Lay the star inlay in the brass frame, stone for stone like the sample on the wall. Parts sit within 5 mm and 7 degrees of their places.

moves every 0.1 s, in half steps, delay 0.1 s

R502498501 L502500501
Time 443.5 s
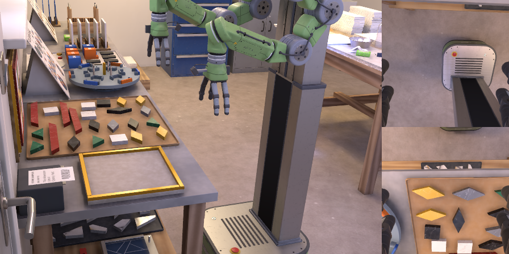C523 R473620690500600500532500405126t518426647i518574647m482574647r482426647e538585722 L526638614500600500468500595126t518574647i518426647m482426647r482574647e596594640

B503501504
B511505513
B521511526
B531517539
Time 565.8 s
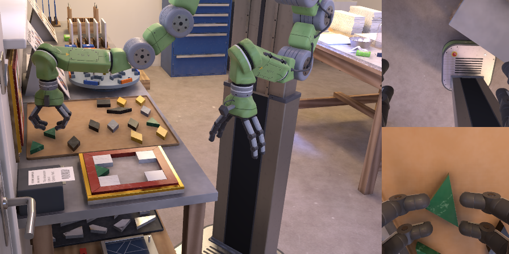C523 R387665607499600500599501514030t518477630i518523630m482523630r482477630e460601633 L539638535500600500425500566126t518574647i518426647m482426647r482574647e586594593

R500500500500482498500
R502500500500492500500
R502498501
hold
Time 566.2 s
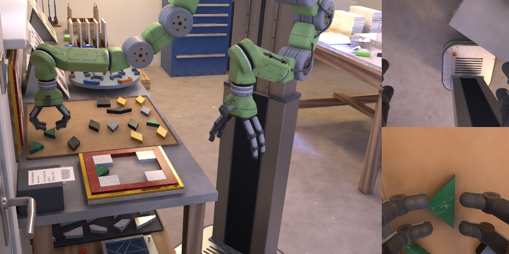C523 R387665607501600500596499528030t518477630i518523630m482523630r482477630e459600633 L539638535500600500425500566126t518574647i518426647m482426647r482574647e586594593

hold
R502506500500502500500
R502514500
R504516499500502500500
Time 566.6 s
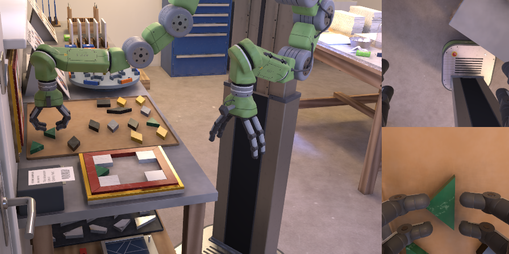C523 R387666607500600500596499527030t518477630i518523630m482523630r482477630e459600633 L539638535500600500425500566126t518574647i518426647m482426647r482574647e586594593

R504514501
R502510501
hold
hold
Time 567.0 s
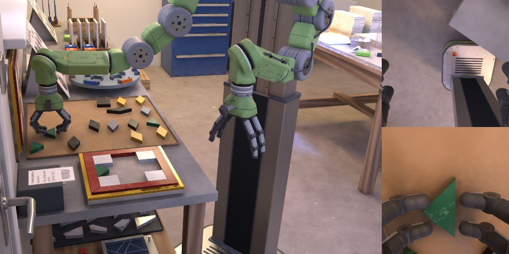C523 R387669607501600500596499527030t518477630i518523630m482523630r482477630e459601633 L539638535500600500425500566126t518574647i518426647m482426647r482574647e586594593

R502498500
Rt500505500i500495500m500495500r500505500
hold
Rm500495500r500505500
Rt500503500i500495500m500495500r500505500
Ri500495500m500495500r500505500
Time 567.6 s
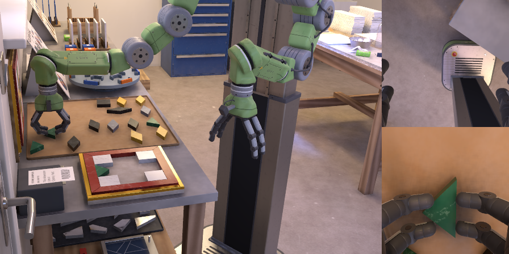C523 R387669607501600500596499527021t518481630i518518630m482518630r482482630e459601632 L539638535500600500425500566126t518574647i518426647m482426647r482574647e586594593

Rt500498500i500499500m500499500r500501500
Rt500501498i500495497m500495497r500506496
Rt500505497i500491495m500491495r500511494
Rt500506497i500490494m500489494r500512493
Rt500504498i500492496m500492496r500509495
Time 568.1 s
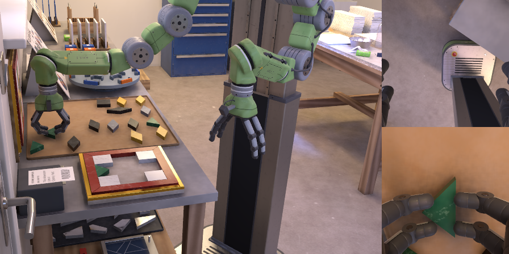C523 R387669607501600500596499527019t518481630i518517630m482517630r482482631e459601632 L539638535500600500425500566126t518574647i518426647m482426647r482574647e586594593

R502494501
R502486501
R504472499r500510495
R508456498
